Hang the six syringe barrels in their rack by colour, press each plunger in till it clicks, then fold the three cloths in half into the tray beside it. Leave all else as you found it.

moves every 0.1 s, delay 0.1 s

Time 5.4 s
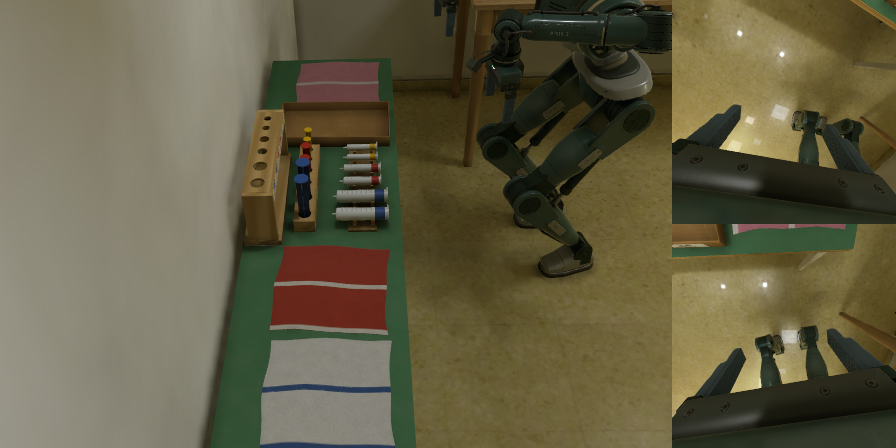C544 R567747710500600500485500599110e581695784 L589750610500600501484499599110e662690589

hold
R500498500 L500498500
R500492500e500492500 L500492500e500492500
R500483500e500483500 L500483500e500483500
R500476500e500477500 L500476500e500477500
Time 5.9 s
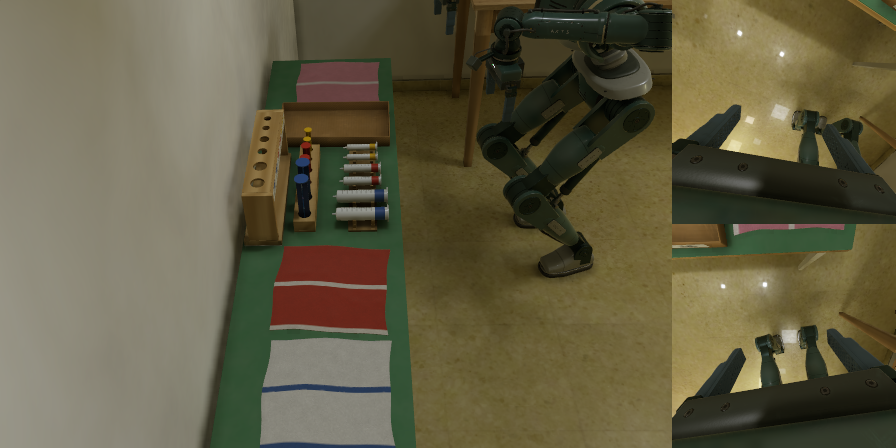C544 R567743710500600500485500599110e581691784 L589746610500600501484499599110e662687590

R500473500e501476500 L500473500e500476501
R500475500e501477500 L500475500e500477501
R500478500e500479500 L500478500e500479500
R500480500e500479500 L500480500e500479500
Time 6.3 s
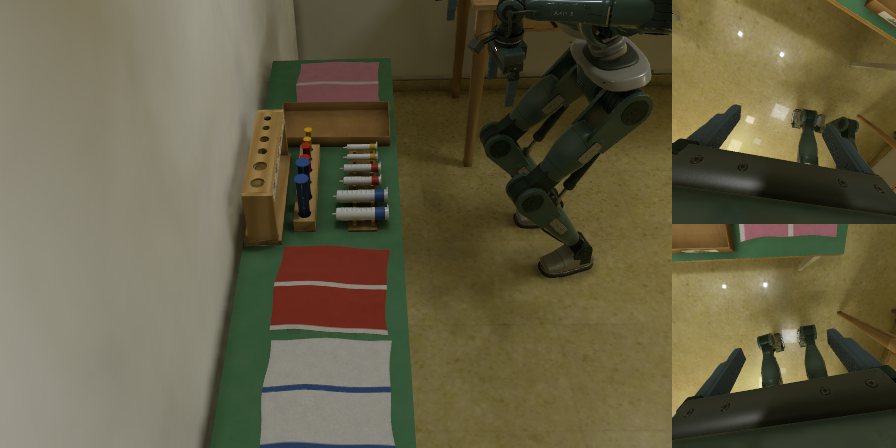C544 R567733710500600500485500599110e581684784 L589736610500600501484499599110e662679590

R500481500e500480500 L500481500e500480500
R500480500e500480500 L500480500e500480500
R500480500e500480500 L500480500e500480500
R500484500e499481500 L500484500e500481499
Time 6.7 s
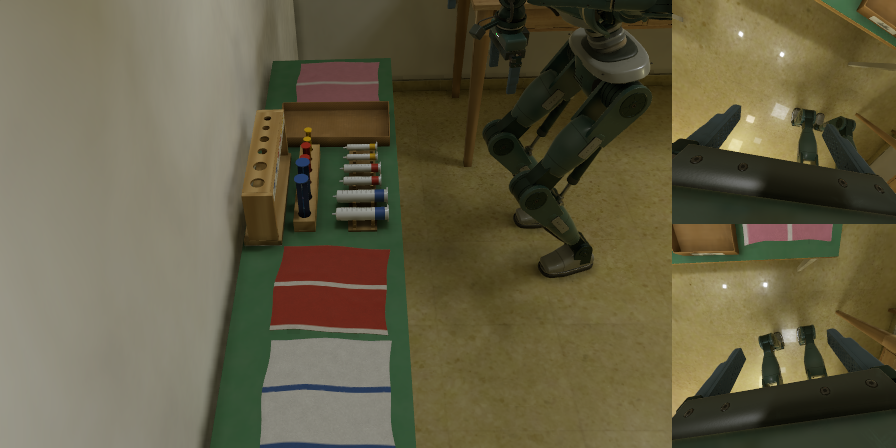C544 R567724710500600500485500599110e581673784 L589727610500600501484499599110e662669590

R500492500e499487500 L500492500e499487499
R500498500
hold
hold
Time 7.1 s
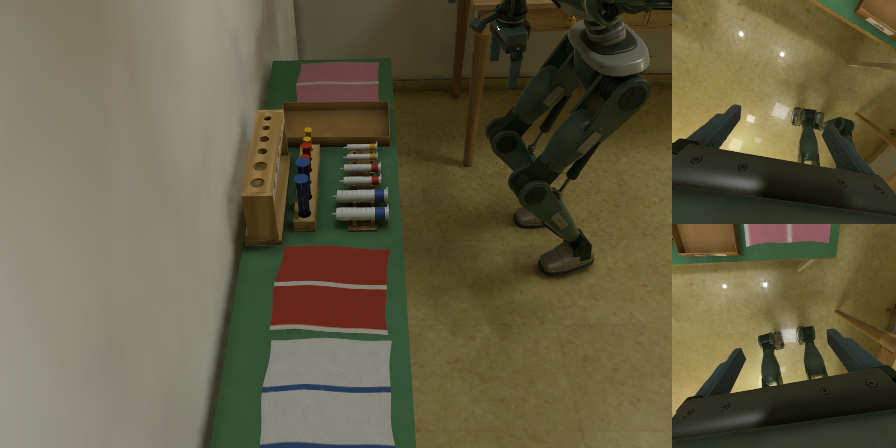C544 R567722710500600501485499599110e581670784 L589725610500600501484499599110e662665589

hold
hold
hold
B501502500
B503505499
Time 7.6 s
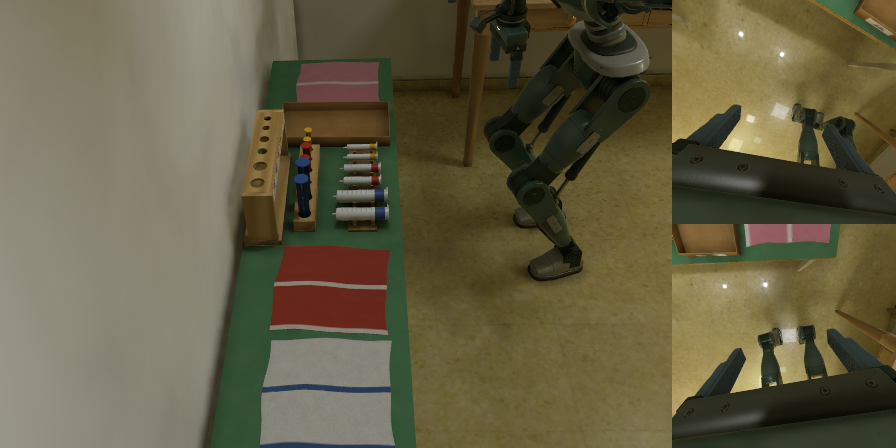C544 R567722710500600500485500599110e581670783 L589725610500600501484499599110e662665589

B504507499
B505509498
B505511498
B507514498
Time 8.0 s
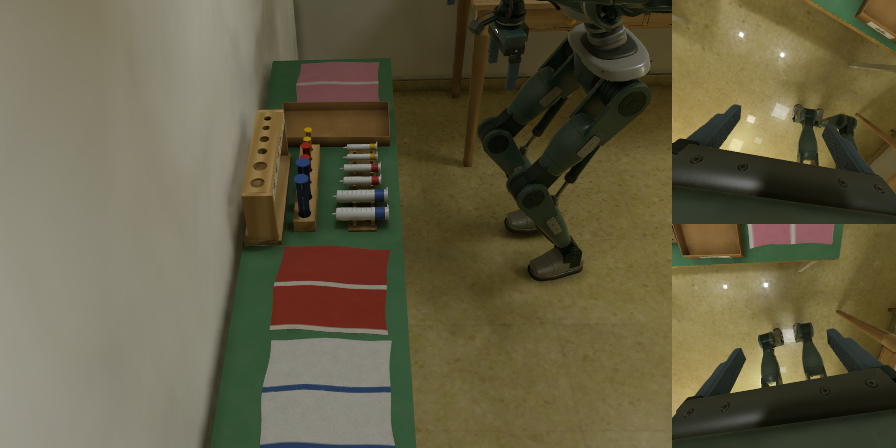C544 R566722707500600500485500599110e580670781 L588725607500600501484499599110e661665587

B508516498
B509517497
B510519496
B511521496
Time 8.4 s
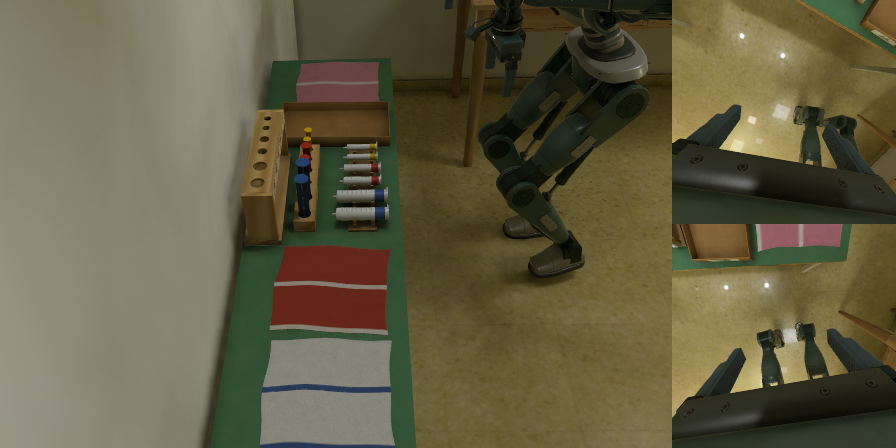C544 R563722700500600500486500599110e578670775 L585725601500600501485499599110e657665580

B512523496
B513525496
B514527495
B515529495
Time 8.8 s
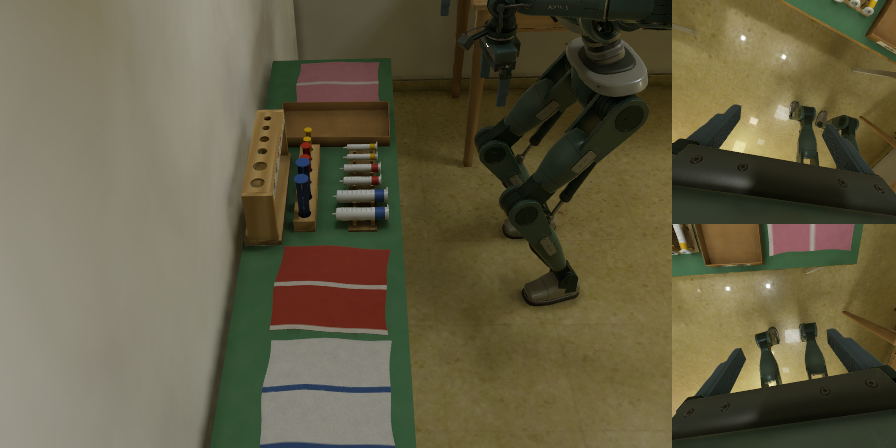C544 R559722690500600500487500599110e575670763 L579725590500600501486499599110e651665567

B516530495
B517532495
B517533494
B518534494
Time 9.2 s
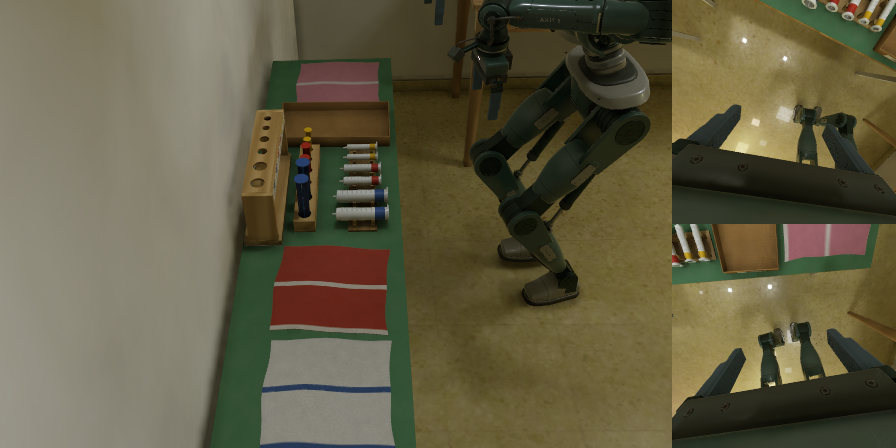C544 R554722677500600500489500599110e571670750 L572725577500600501488499599110e644665553

B518535494
B519536494
B520537493
B521538493
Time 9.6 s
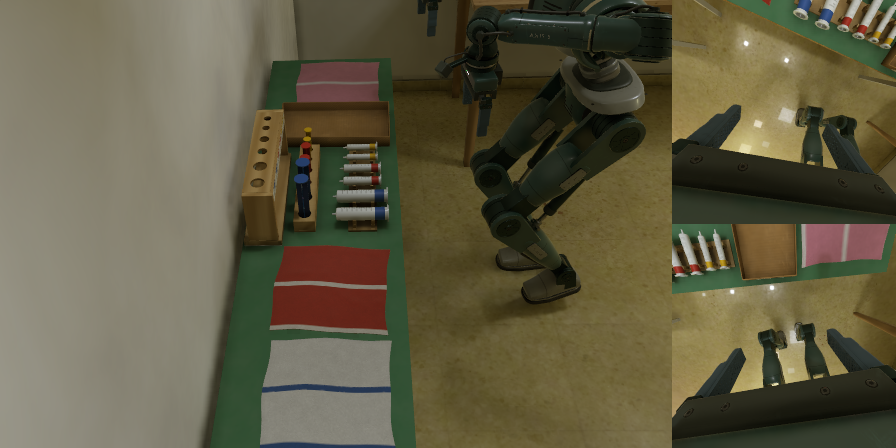C544 R549722665500600500490500600110e567670739 L565725564500600501489499599110e637665541

B521539493
B521541493
B521541493
B521541493
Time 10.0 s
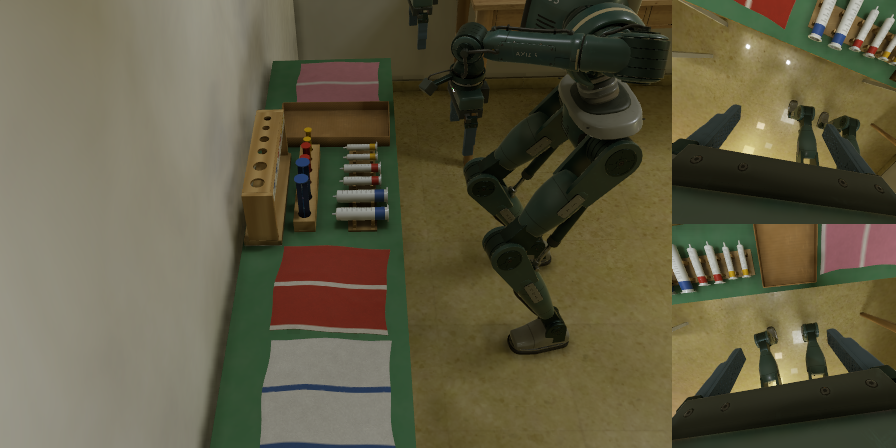C544 R541722649500600500492500600110e562670724 L556725548500600501491499600110e628665524

B521541493
B522542493
B522541493
B522541493
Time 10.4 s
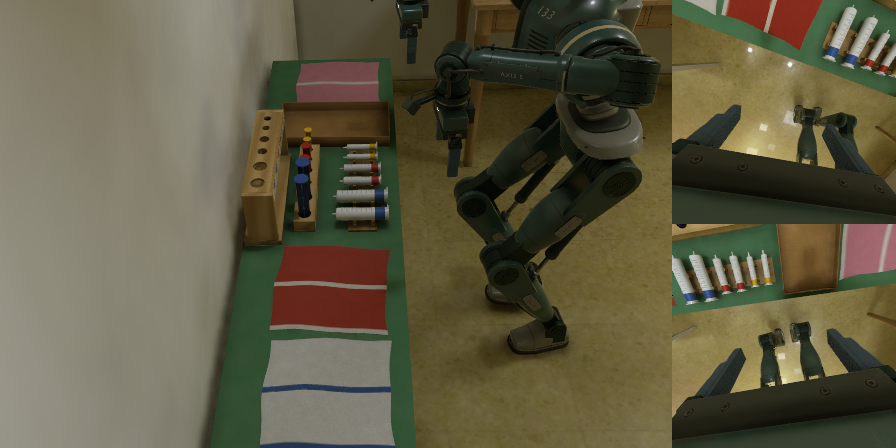C544 R534722633500600500494500600110e556670707 L546725532500600501494499600110e618665506

B522541493
B522542493
B522542493
B521541493
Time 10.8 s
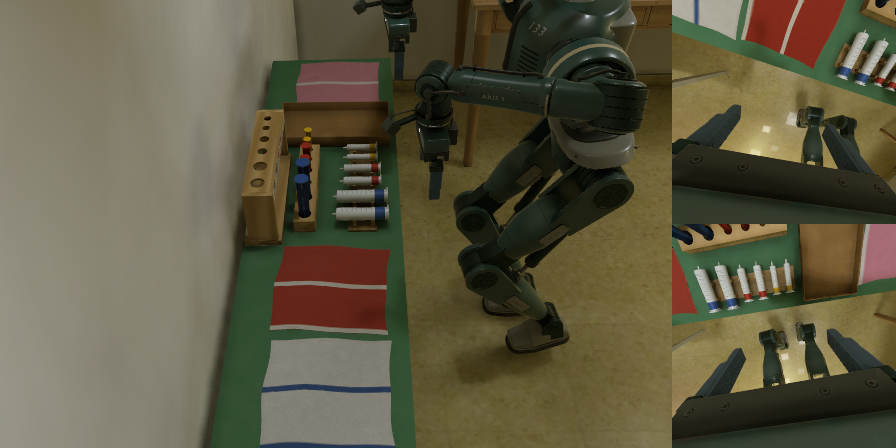C544 R526722617500600500497500600110e549670691 L536725516500600501496499600110e607665489

B521540493
B521539493
B520538493
B519537493
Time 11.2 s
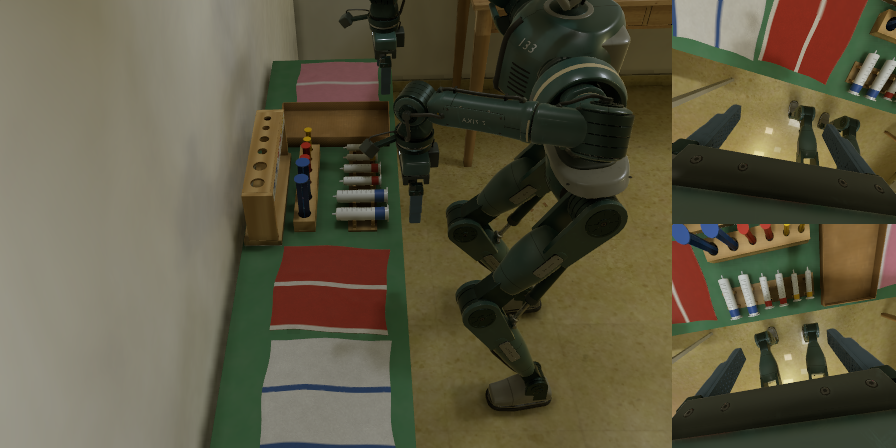C544 R516722600500600501499499600110e541670672 L524725499500600501498499600110e593665468

B519536494
B519535494
B518534494
B517533494
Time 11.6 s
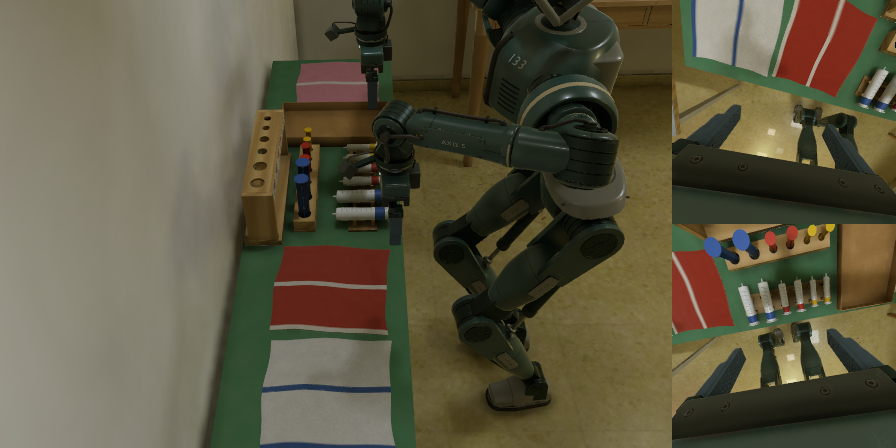C544 R509722587500600501501499600110e534670658 L515725486500600501500499600110e583665453

B516531495
B516530495
B515528495
B514527495
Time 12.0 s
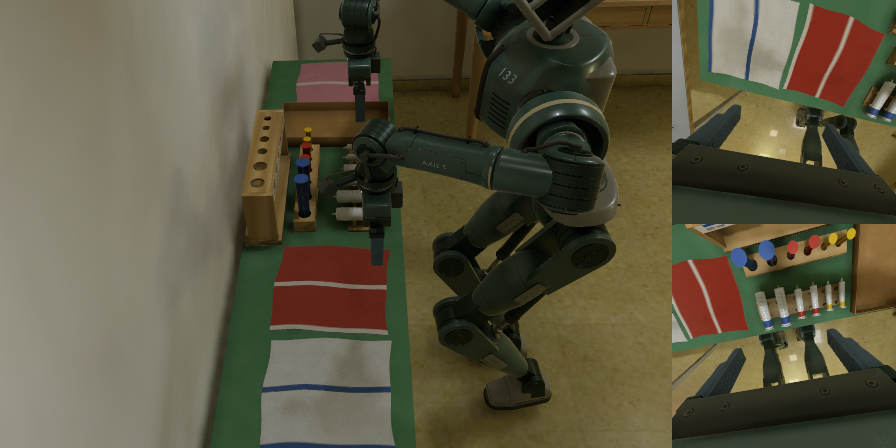C544 R502722576500600500502500600110e529670646 L507725474500600501501499600110e575665441

B513524496
B512523496
B511521496
B510519496
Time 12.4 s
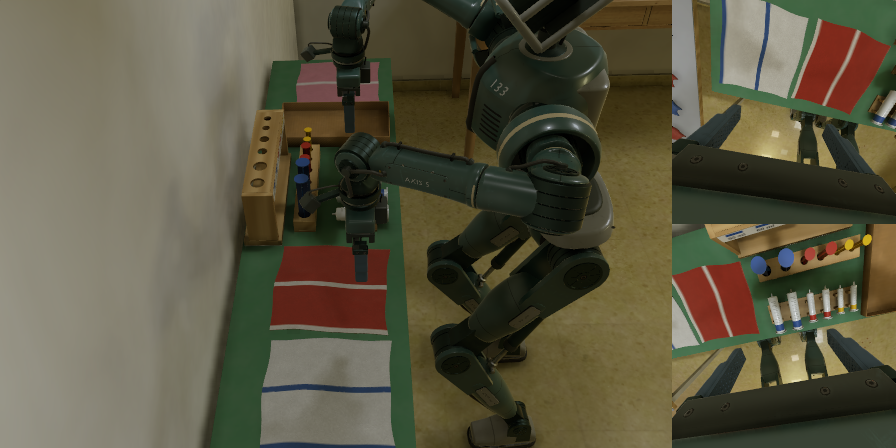C544 R498722569500600500503500600110e526670639 L501725467500600501502499600110e569665434

B509517497
B508515498
B506513498
B505511498
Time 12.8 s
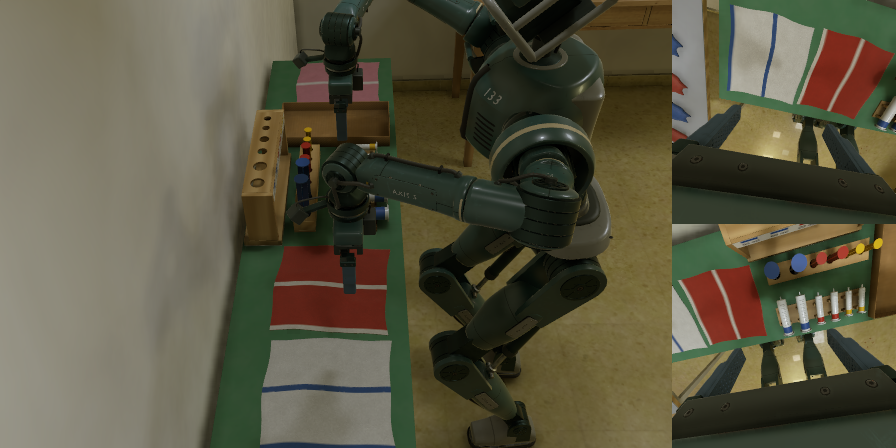C544 R494722562500600501504499600110e522670632 L496725460500600501503499600110e563665425

B504509498
B504507499
hold
B501502500
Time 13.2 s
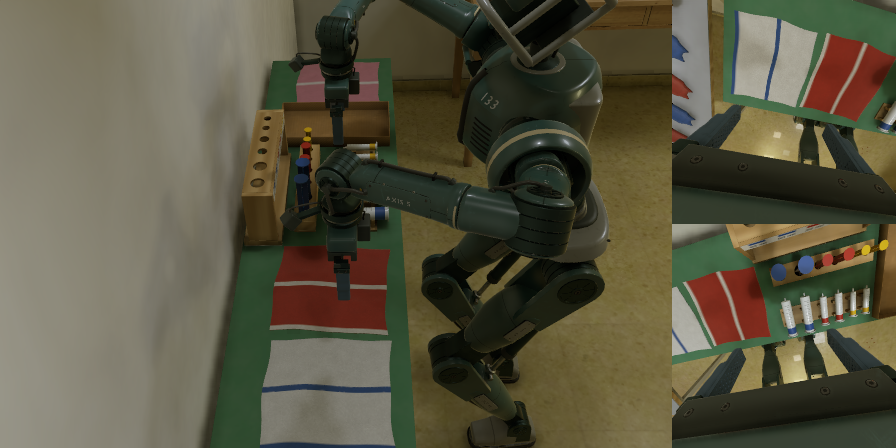C544 R492722559500600501505499600110e521670629 L494725458500600501504499600110e561665423

hold
hold
hold
hold
R503505500500500501496
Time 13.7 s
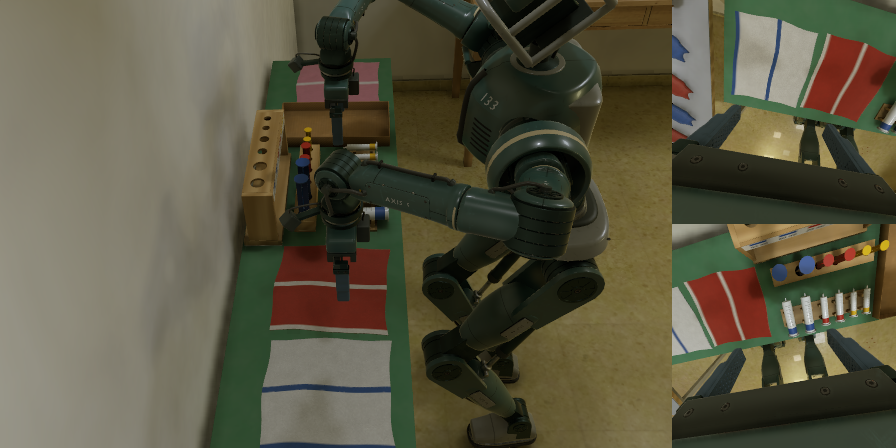C544 R492722559500600501505500600110e520670629 L494725457500600501504499600110e561665422

R506511500500500502488
R510519501500500504500
R513525502500500506486
R516531502501500509500
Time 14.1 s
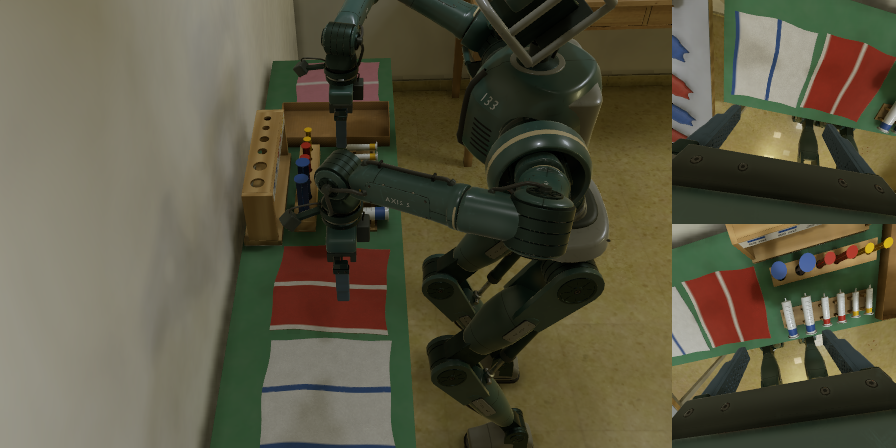C544 R495727560495600500505500600094e521672632 L494725457500600501504499600110e561665422

R517535501501500511488
R517536501501500513500
R517536502500499513488e499503500
R516536502500499513500
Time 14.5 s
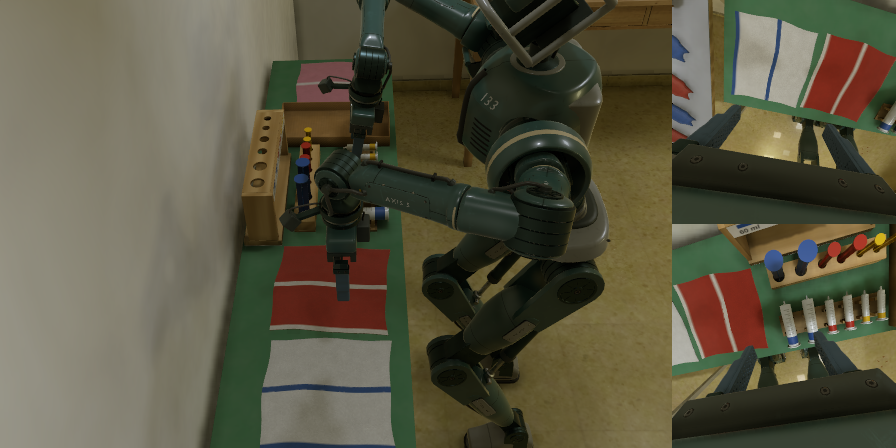C544 R502742560478598502504499600073e520674633 L494725457500600501504499600110e561665422

R515535501501500513487
R514537501501500513500
R513538501501499512490
R512539501500499511500
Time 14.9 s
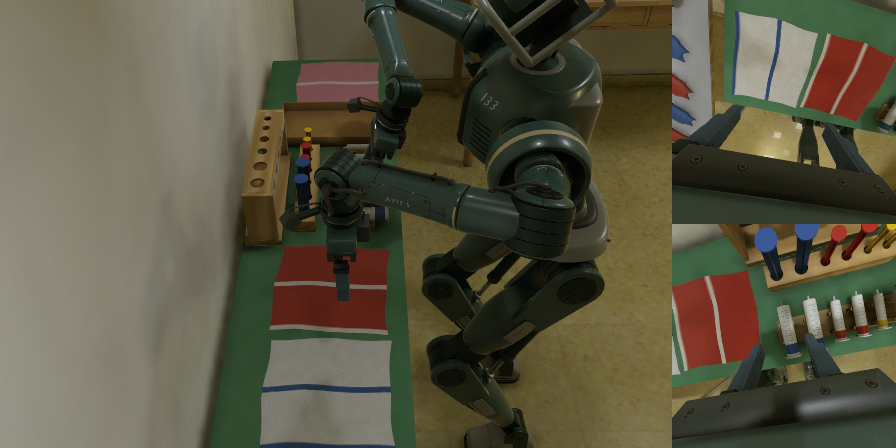C544 R508758561460592502504500600051e516679626 L494725457500600501504499600110e561665422

R510540500500500509500
R508538500500500505500
R505533500
R502524500
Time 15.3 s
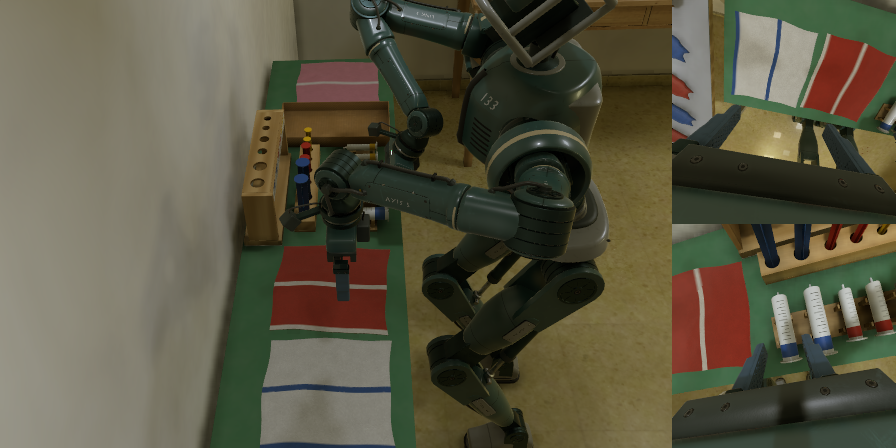C544 R512774561450587502503500600047e511691619 L494725457500600501504499600110e561665422

R501517500
R501509500
hold
hold
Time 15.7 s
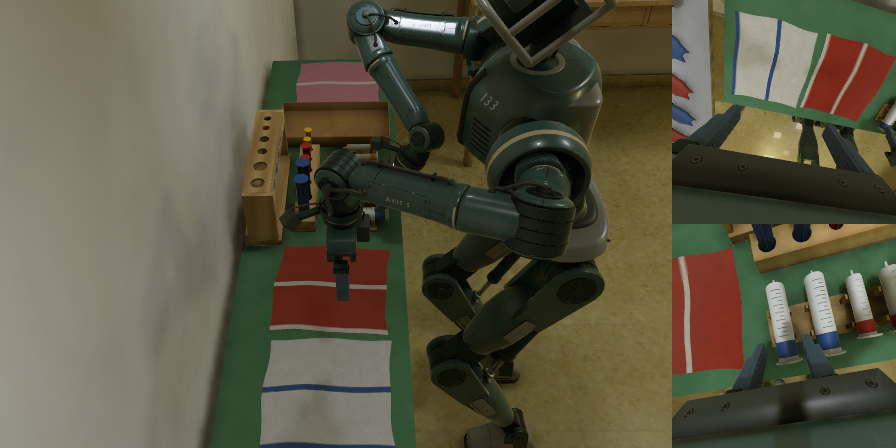C544 R513781561450587502503500600047e510694618 L494725457500600501504499600110e561665422

R499503500
R498507500
R498511500
R499514500
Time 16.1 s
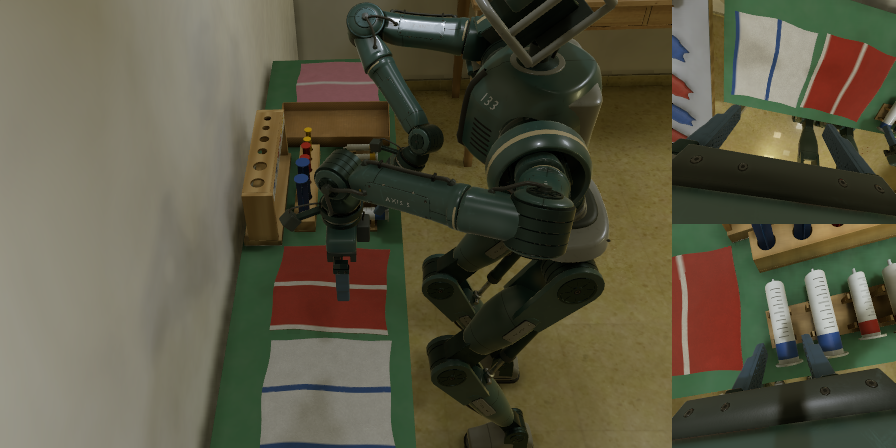C544 R512783561450587502503500600047e510696618 L494725457500600501504499600110e561665422

R499515500
R499514500
R498511501
R499508501
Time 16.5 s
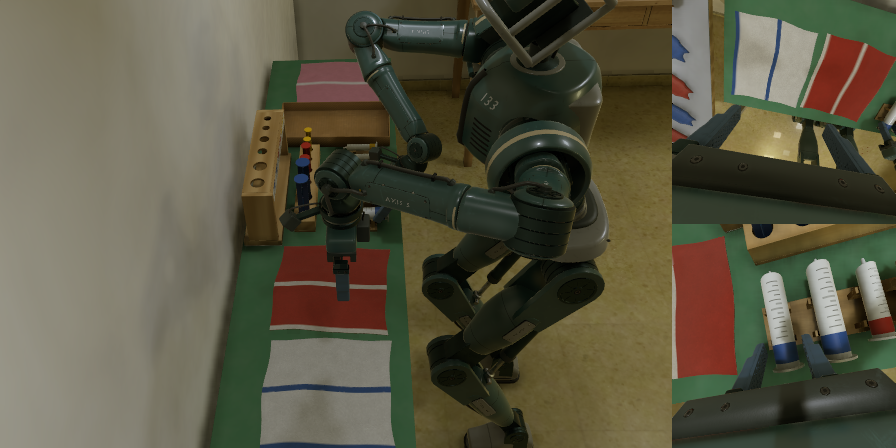C544 R512788561450587502503500600047e510700617 L494725457500600501504499600110e561665422

R500504500
hold
hold
R500500500500501500495
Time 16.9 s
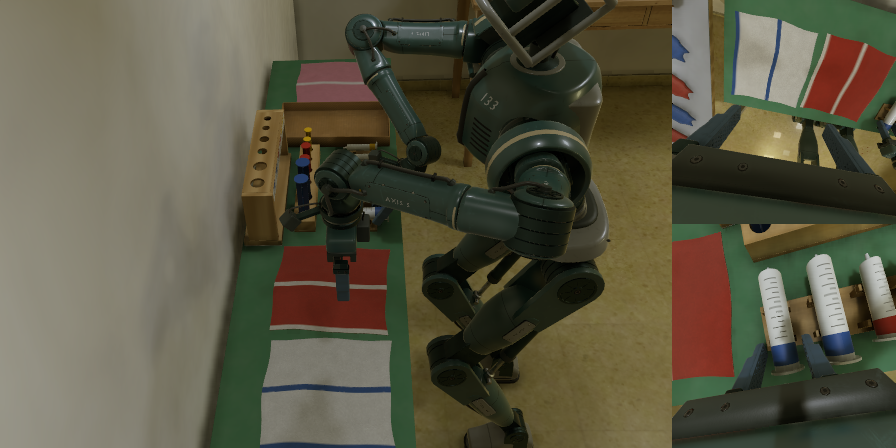C544 R512790561450587502503500600047e510701616 L494725457500600501504499600110e561665422

hold
R500500500500500500495
hold
R500500500500500500495
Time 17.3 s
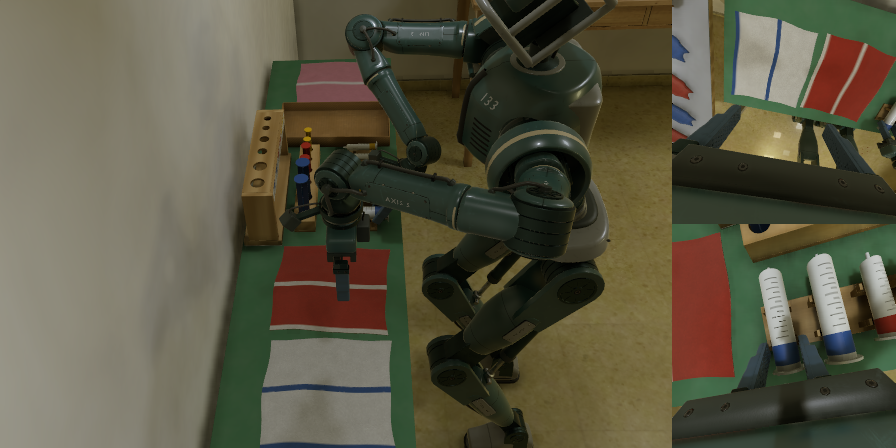C544 R512790561450587502503500600038e510702616 L494725457500600501504499600110e561665422

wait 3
R500500500500500500510
R500500500500500500507
hold
hold
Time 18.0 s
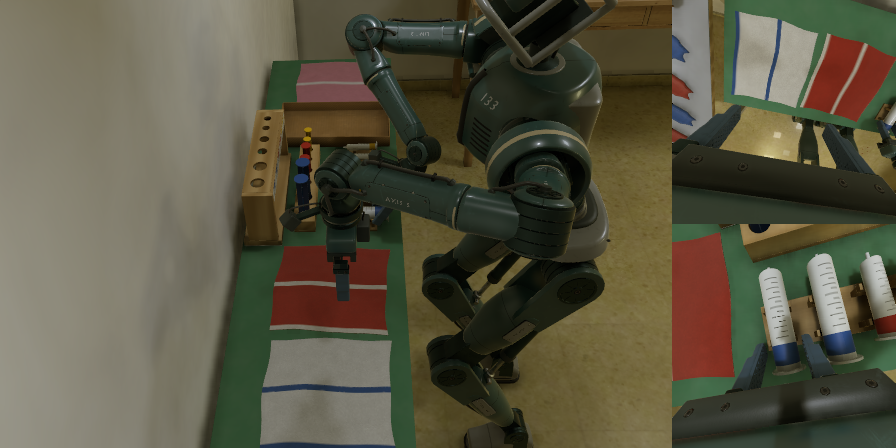C544 R512790561450587502503500600045e510702616 L494725457500600501504499600110e561665422

hold
R501499501
R502498501
hold
hold
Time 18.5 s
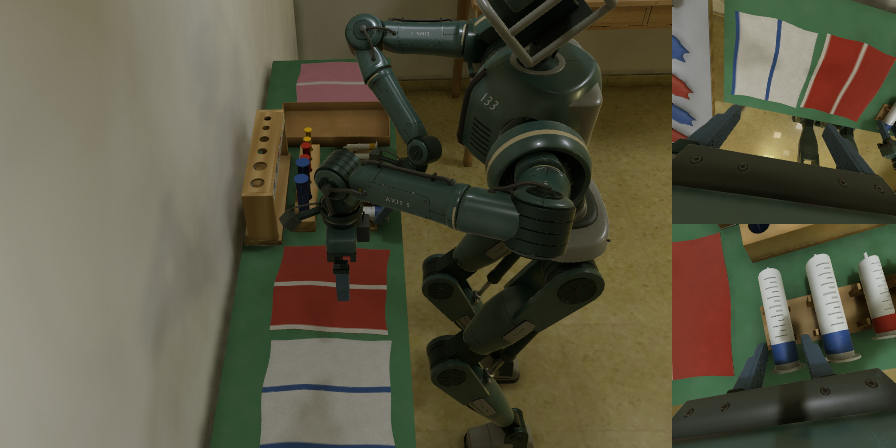C544 R512790562450587502503500600045e510701617 L494725457500600501504499600110e561665422

R500500500500500500495
hold
R500500500500500500495
hold
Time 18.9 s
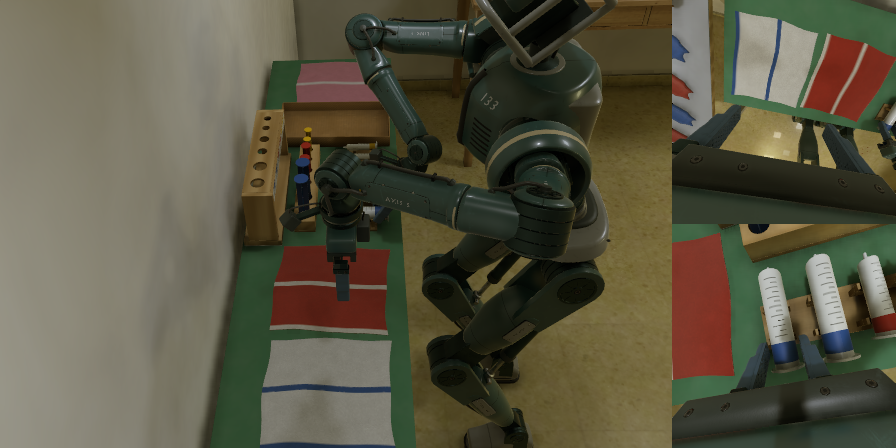C544 R512790562450587502503500600036e510701617 L494725457500600501504499600110e561665422

R500500500500500500495
hold
R500500500500500500495
hold
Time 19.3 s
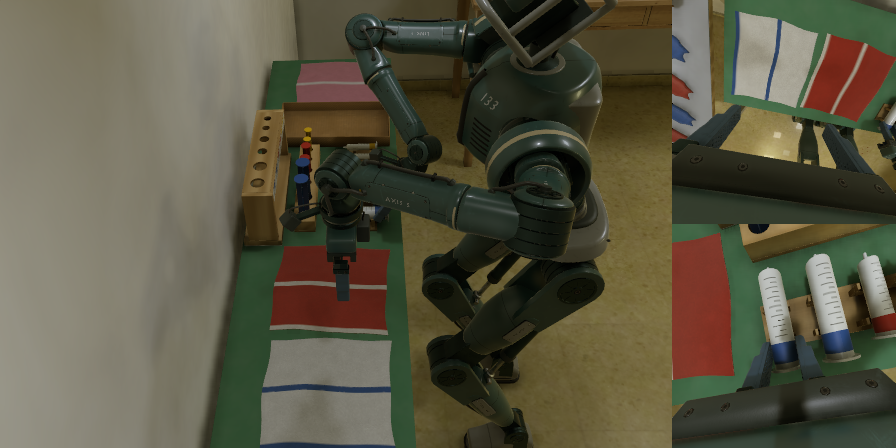C544 R512790562450587502503500600030e510701617 L494725457500600501504499600110e561665422

R500500500500500500495
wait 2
R500495501
R500488501e501489500
R500479500e501480502
R499473500499500500500
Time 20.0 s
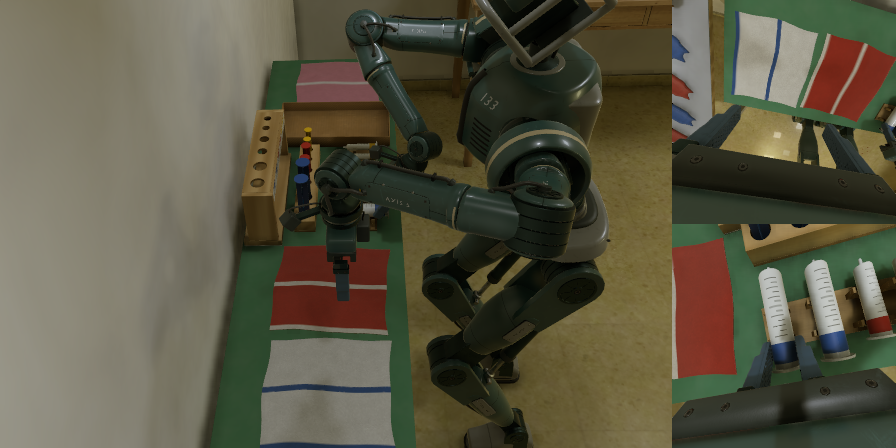C544 R512785562450587502503500600030e510697617 L494725457500600501504499600110e561665422

R498468500496503499500
R497466500493507498500
R496468500490510497500
R495471500489511496500
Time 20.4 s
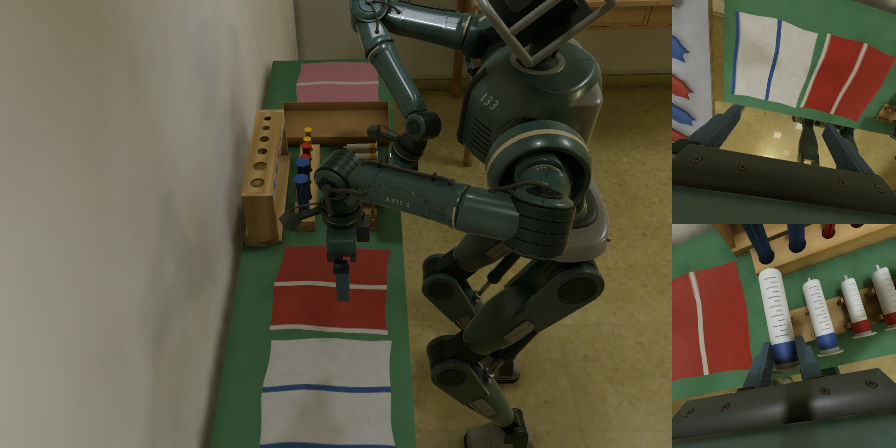C544 R511771562453588498512509599030e513688625 L494725457500600501504499600110e561665422

R494474499488512496500
R493476499488513496500
R492478499487513496500
R492480500487512495500
